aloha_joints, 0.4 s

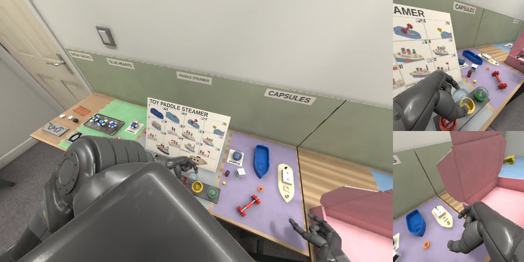R joints -23 33 -15 132 -3 -43 93, 350 -171 109, 42 63 -65, 83 -55 0, 40, tips 15 9 125, 15 84 125, 6 43 75, -10 40 66, -21 39 60. L joints -51 12 26 134 73 -53 -4, 188 227 92, 8 -68 -72, -99 -12 0, 29, tips 15 -16 124, 15 -75 125, 6 -45 63, -11 -42 56, -22 -42 51. Torso joints 383. Base. Head 45 50. Camera 42 54 671, 46 45 -77, 70 -71 0
[-0.897, 0.218, 0.453, 2.342, 1.282, -0.924, -0.067, 0.30, 0.015, -0.016, 0.124, 0.015, -0.075, 0.125, 0.006, -0.045, 0.063, -0.011, -0.042, 0.056, -0.022, -0.042, 0.051, -0.410, 0.578, -0.259, 2.303, -0.050, -0.757, 1.619, 0.42, 0.015, 0.009, 0.125, 0.015, 0.084, 0.125, 0.006, 0.043, 0.075, -0.010, 0.040, 0.066, -0.021, 0.039, 0.060, 0.383, 0.000, 0.000, 0.000, 0.777, 0.874]

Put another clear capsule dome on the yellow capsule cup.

[-0.897, 0.224, 0.304, 2.295, 1.189, -0.803, -0.073, 0.14, 0.016, -0.029, 0.122, 0.016, -0.064, 0.124, 0.006, -0.045, 0.063, -0.011, -0.042, 0.056, -0.022, -0.042, 0.051, -0.410, 0.577, -0.259, 2.301, -0.051, -0.756, 1.619, 0.42, 0.015, 0.009, 0.125, 0.015, 0.084, 0.125, 0.006, 0.043, 0.075, -0.010, 0.040, 0.066, -0.021, 0.039, 0.060, 0.384, 0.000, 0.000, 0.000, 0.776, 0.874]
